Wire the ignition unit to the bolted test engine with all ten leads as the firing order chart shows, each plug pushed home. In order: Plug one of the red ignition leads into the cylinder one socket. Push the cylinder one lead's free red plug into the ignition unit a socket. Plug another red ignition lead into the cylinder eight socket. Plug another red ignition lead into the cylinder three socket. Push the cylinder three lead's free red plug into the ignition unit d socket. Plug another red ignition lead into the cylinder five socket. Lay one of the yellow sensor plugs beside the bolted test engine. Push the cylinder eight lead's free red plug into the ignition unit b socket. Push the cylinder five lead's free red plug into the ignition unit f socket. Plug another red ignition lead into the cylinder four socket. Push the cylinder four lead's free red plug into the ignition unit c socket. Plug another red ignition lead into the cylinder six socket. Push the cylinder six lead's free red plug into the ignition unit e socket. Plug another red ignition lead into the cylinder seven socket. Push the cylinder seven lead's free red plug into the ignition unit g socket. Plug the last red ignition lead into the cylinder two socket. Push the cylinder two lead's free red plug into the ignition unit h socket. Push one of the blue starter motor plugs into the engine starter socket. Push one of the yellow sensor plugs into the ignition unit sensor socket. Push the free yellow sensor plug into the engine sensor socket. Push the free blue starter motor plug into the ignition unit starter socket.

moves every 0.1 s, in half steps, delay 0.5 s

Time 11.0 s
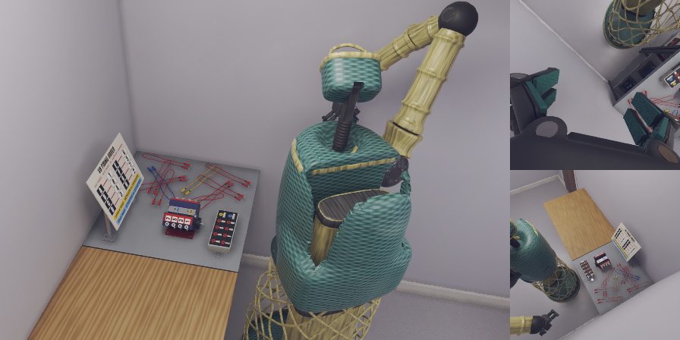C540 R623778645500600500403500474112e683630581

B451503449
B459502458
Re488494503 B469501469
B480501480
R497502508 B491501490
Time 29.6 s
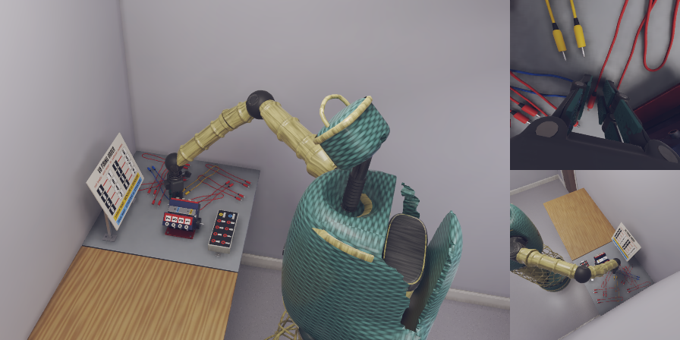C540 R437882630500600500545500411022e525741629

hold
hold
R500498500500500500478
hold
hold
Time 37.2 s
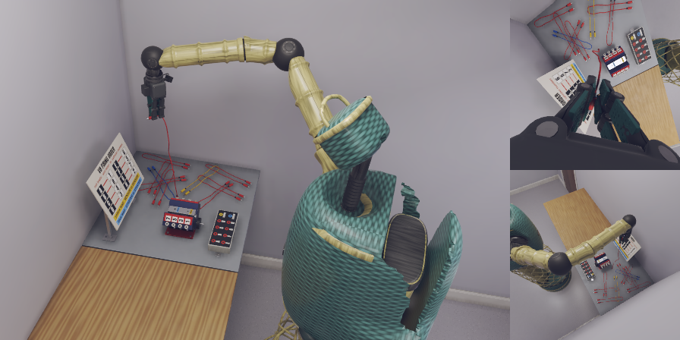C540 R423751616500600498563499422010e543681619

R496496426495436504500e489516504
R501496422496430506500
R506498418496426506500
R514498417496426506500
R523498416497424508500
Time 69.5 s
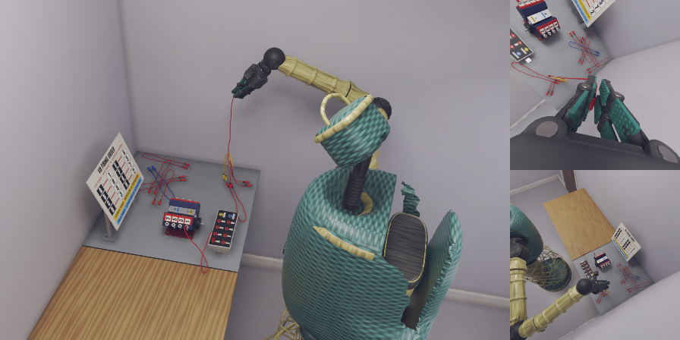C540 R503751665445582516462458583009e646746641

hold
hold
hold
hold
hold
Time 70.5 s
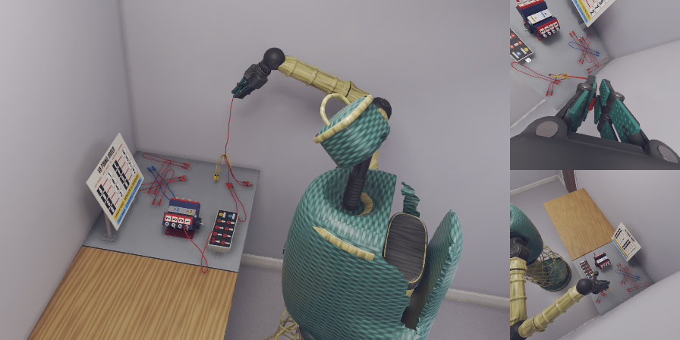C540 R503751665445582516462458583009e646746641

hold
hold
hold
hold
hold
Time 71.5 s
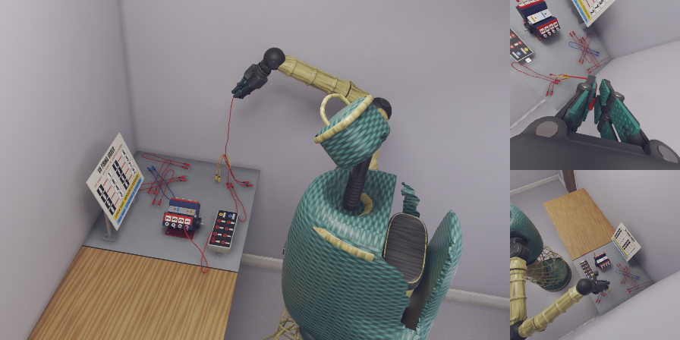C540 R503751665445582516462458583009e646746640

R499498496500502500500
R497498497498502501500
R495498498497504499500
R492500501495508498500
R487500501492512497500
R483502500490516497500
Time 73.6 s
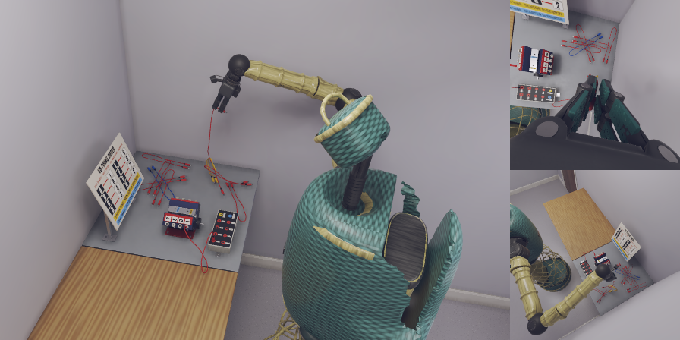C540 R480769659471595515535496594009e614742649

R441596444520558503500
R443600443522558506500
R444600440524558507500
R445602442526556511500e378544475
R447606443529554514500e380554468
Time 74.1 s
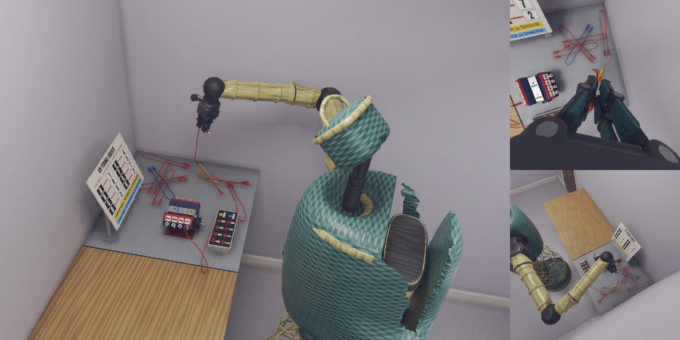C540 R464789646485594530573490568009e591744650

R453610452530552516500e386560461
R459606456528548517500e397562457
R468604463526538516500
R477594470520526513500
R487574479512516508500
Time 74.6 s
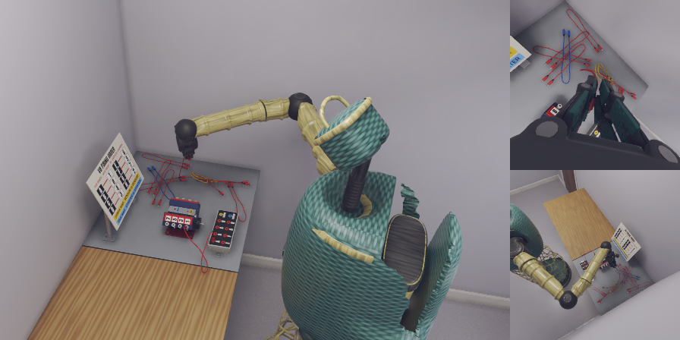C540 R449817631500583555597487519009e560754645

R495554487506508504500
R497532493
R500518494
hold
hold
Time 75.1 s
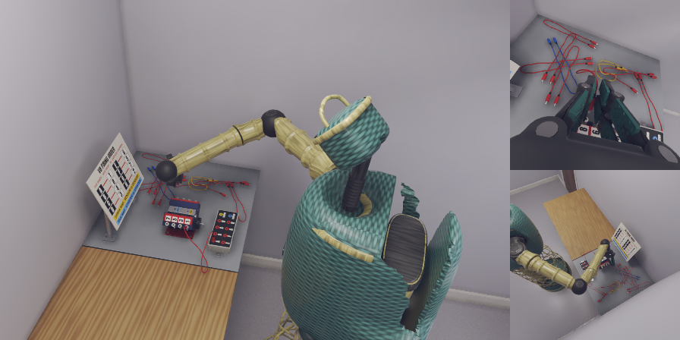C540 R441842623510571570599499486009e539769635

hold
hold
hold
R502498499
hold
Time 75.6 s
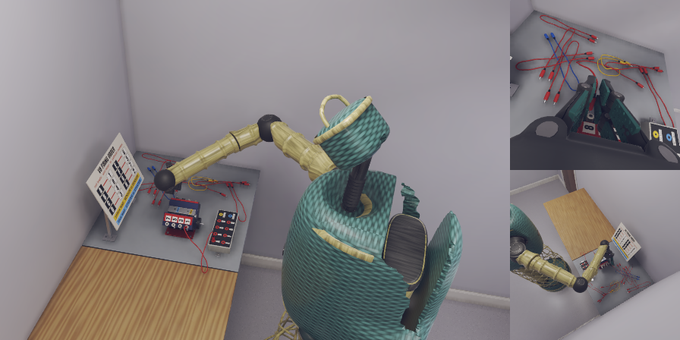C540 R441847622510571570599500485009e537771634

hold
R500500500
hold
hold
hold
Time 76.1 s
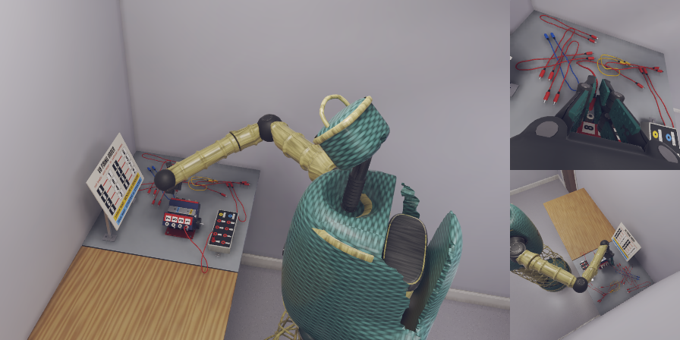C540 R441847622510571570599500485009e538771634

hold
R502502499
R504506499
R505508496
R505510496500498500500
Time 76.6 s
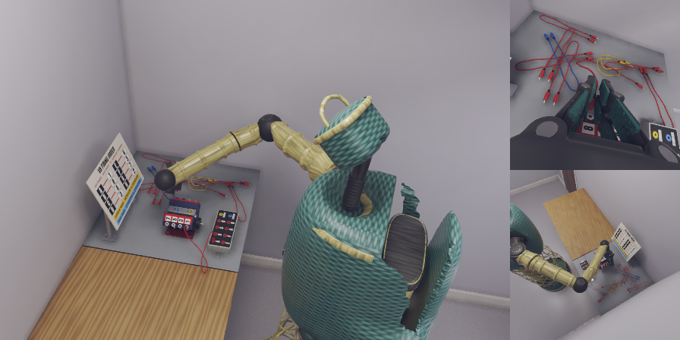C540 R441847622511571570599500485009e538771634

R503510497
R504508499
R504508499
R505508496
R502508495
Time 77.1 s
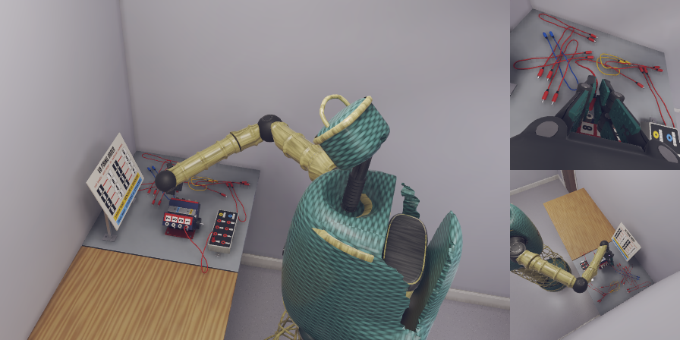C540 R442849622510571570599500486009e538771634

R500506494
R499506492
R498506490
R498508490
R498510490
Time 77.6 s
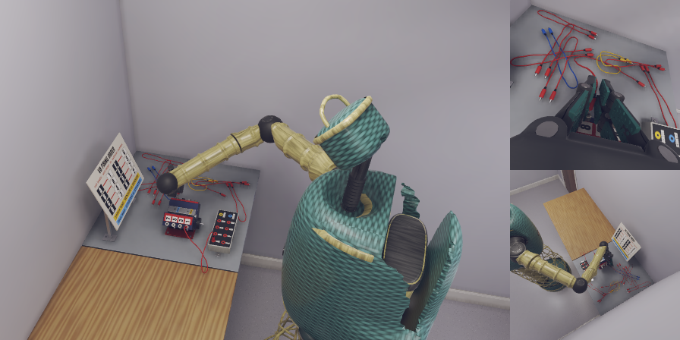C540 R443852621510571570599500486009e538773634

R499512487
R499514486
R499516486
R499512487
R499500498500500500500
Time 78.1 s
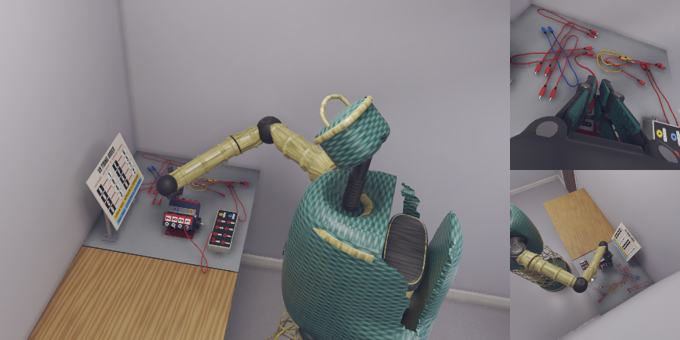C540 R443853620510570570599500486009e537773633

R500500500497500499500
hold
R499500498
hold
hold
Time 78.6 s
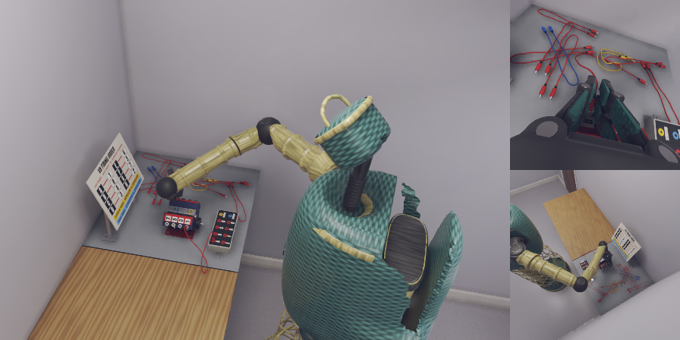C540 R443853619510569571599501486009e537774633

R499500498498500501510
R499500498498500501507
hold
hold
hold
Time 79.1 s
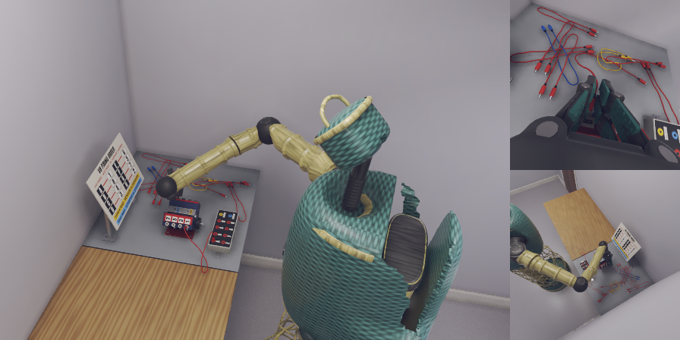C540 R442854619510570571599500486009e537774633

hold
R500494496
R499486492500498500500
R500472489499498498500
R503460492498496494500
R510452503495486487500
R518450512489474478500
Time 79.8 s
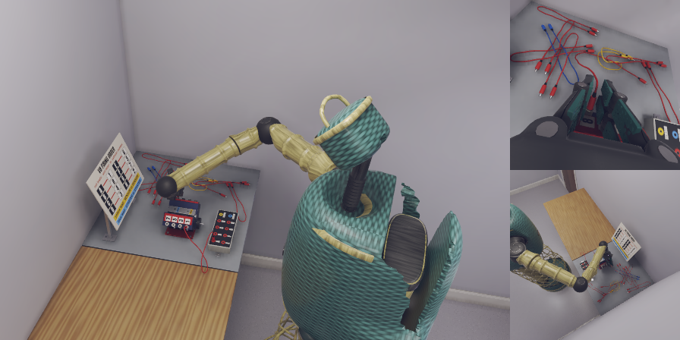C540 R442854619510571570599500486016e537773633

R529454523485462467500
R538462530481450458500
R541468533477442453500e562460531
R543472532477438453503e563462529
R543476532479438457503e564464526
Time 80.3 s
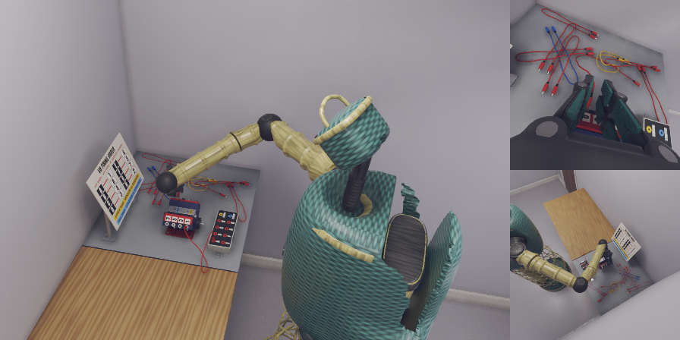C540 R444844618509572569600493494016e540767636

R543482532479436457506e565468524
R542488535477434459500e566476521
R541494533478432461508e563478518
R541498533479430463500e567484517
R541498533480430467504
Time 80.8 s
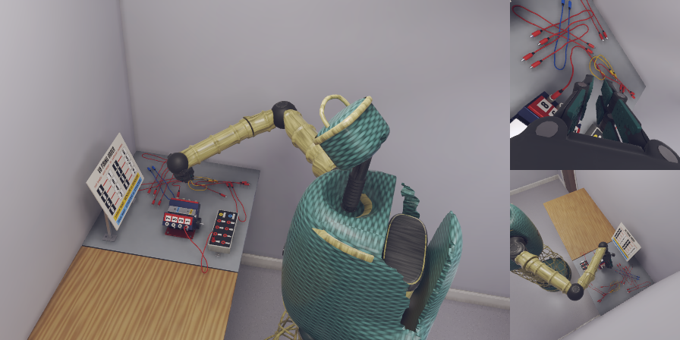C540 R454835626508581558580460545016e556756644

R543500532479430469500
R543500532479428469504
R541498533480426471500
R541498533482424475505
R541498533480424478500e564498505
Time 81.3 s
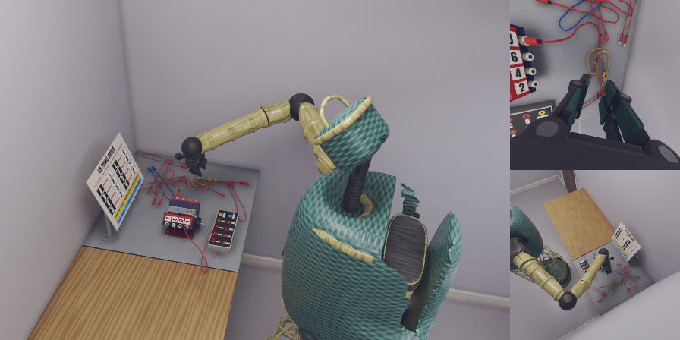C540 R465833636506589545520455587029e574750648

R543502532481424480505e564506503
R544514534482424481500e555504502
R541526533481424486505e549502500
R541546533482422488500e545506499
R543568532483422490506e536512499
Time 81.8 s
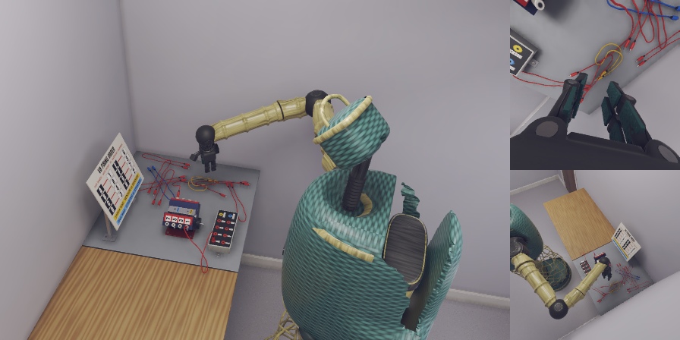C540 R477833645504595531450475583039e590747650

R541584533484422491500e525514499
R541594533484422493504e521518498
R538596530486428497500
R534592525487438501500
R524580516492454501500
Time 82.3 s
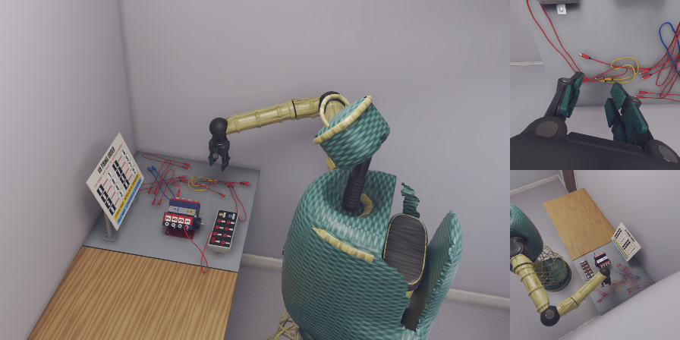C540 R488841654502599515405497531051e603749650

R514564509496472500500
R506546504498486501500
R502526499501496502503
R501510497500500500503
R500500496500500500500
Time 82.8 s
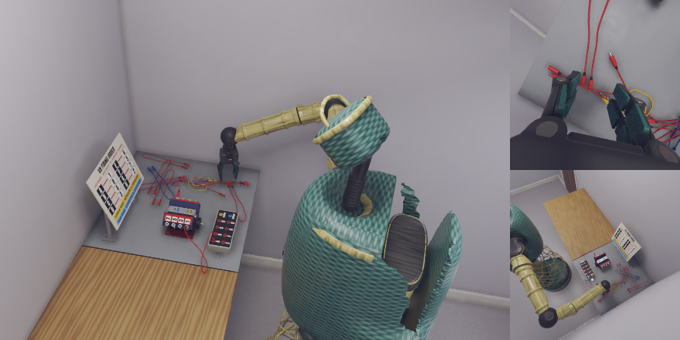C540 R498866662500600501405501468058e604754650

hold
hold
hold
hold
hold
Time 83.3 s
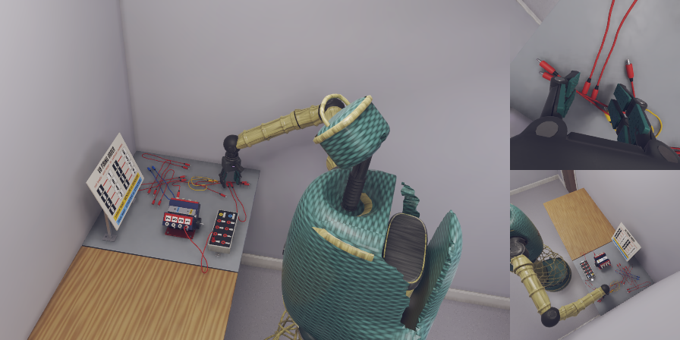C540 R500876663500600499409500459061e602756650

R505502479495500498489
R511506457490500496475
R513506441487502494500
R513506435486502493480
R513506435486500493500
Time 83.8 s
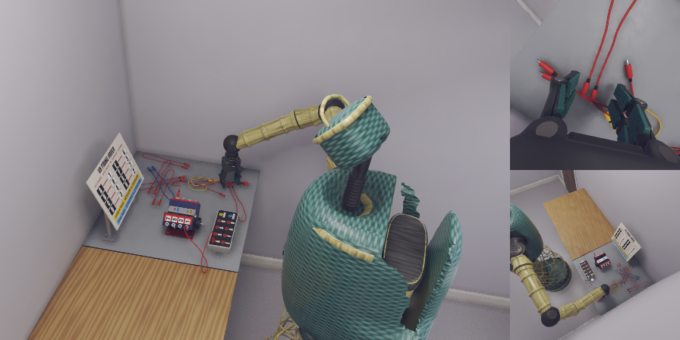C540 R499875663500600500409500459061e602756650

R511508442486500493500
R507514463490500496500
R502518484e497512499
R501516497
R501512504
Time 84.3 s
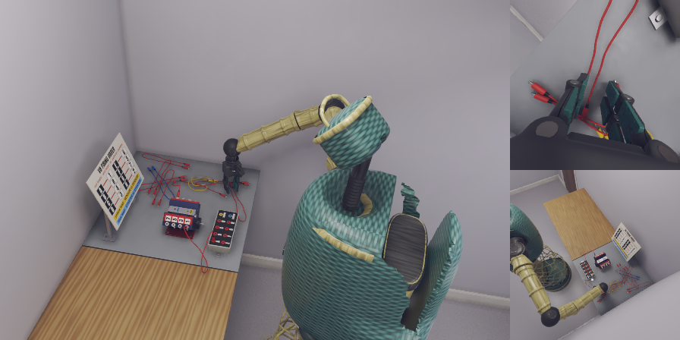C540 R502877650505599490409500460025e602756650

R498506516
R499500530
R500500539
R501500540
R498500539
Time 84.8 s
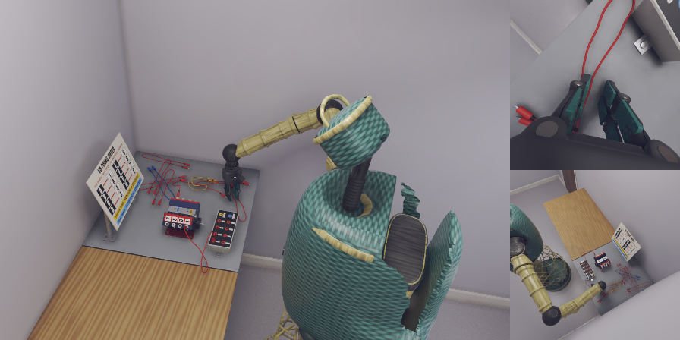C540 R504881644507598484409500459025e601758650

R499500535
R500496522
R498490507503500501535
R489480511510500504500
R482474520518500508500
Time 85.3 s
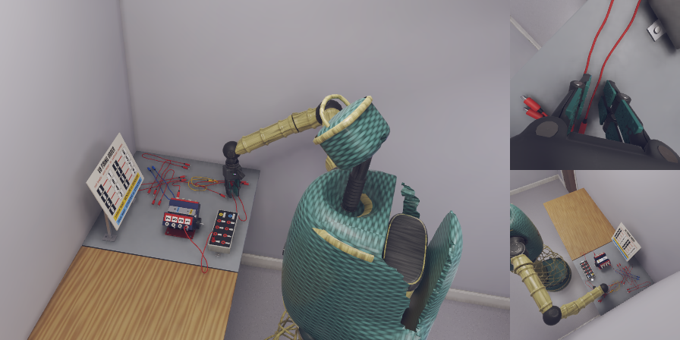C540 R504881652507598484408500460025e600758650

R478478526521500509500
R480488525521500509500
R488496513513500506500
hold
R499498498
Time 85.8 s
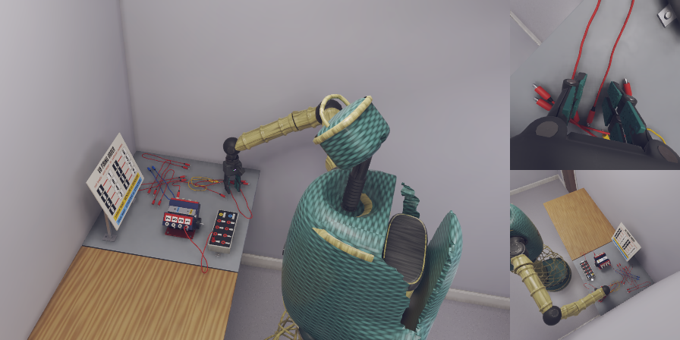C540 R502878658505599489408500460058e601757650

hold
hold
hold
hold
hold
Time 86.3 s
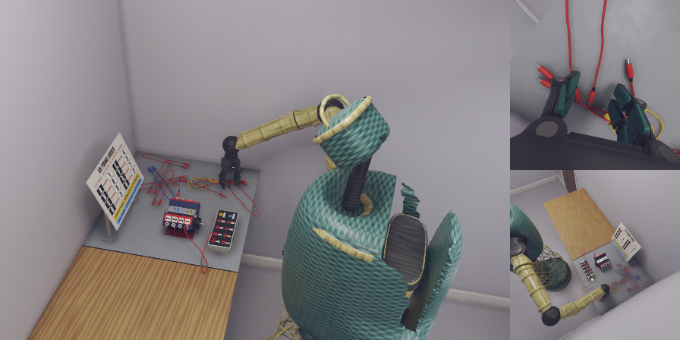C540 R499876662500600500409500460060e601756650

hold
hold
R503502497500496500460
R505508496500492500460
R507510495501492502460
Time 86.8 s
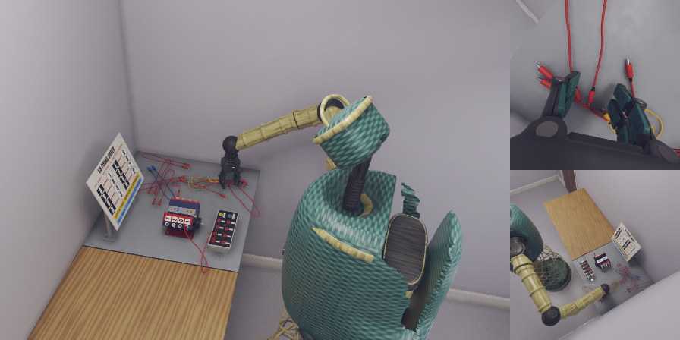C540 R499876662500600500409500460060e601756650

R505510496501492502479
R505514496
R501518497
R499518498
R499514498
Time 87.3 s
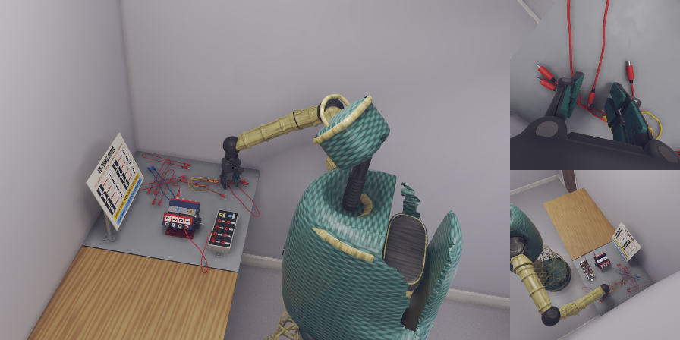C540 R500878662500600500410500456025e602756650

hold
R502502499
R502502499500500500484
hold
R499502498
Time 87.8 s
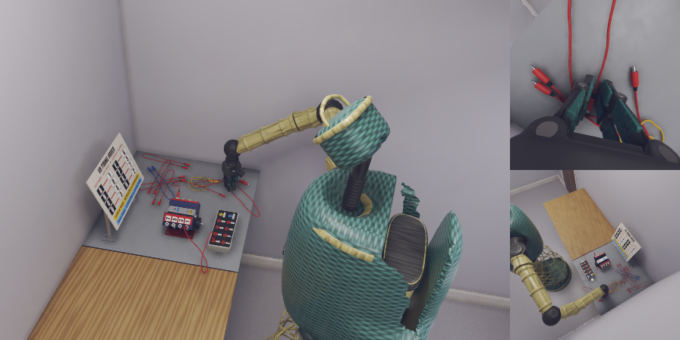C540 R500882662500600500411500454016e600757650

hold
hold
hold
hold
R499494498
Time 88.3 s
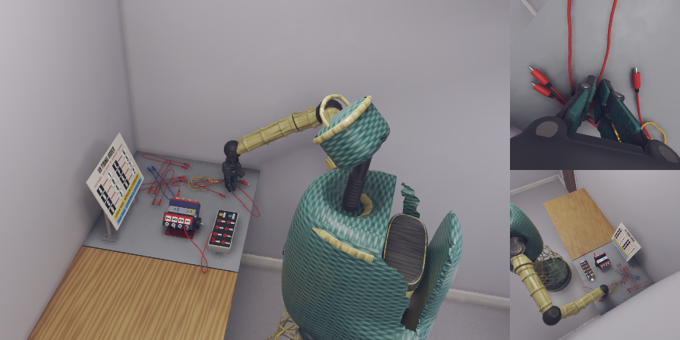C540 R500882662500600500411500454009e600757650

R499482498
R503460492
R509438484
R516416470
R521402460
R521392455
